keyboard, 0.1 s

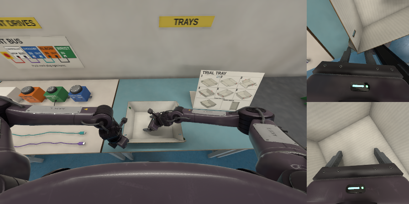R -37 687 312, -55 80 24, 40 0 91, 100. L -186 631 157, 0 100 -1, 88 0 -48, 42. Base. Head 0 54. Camera 705, 0 81 59, 100 0 0

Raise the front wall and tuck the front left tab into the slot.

L> r1 e1 x1
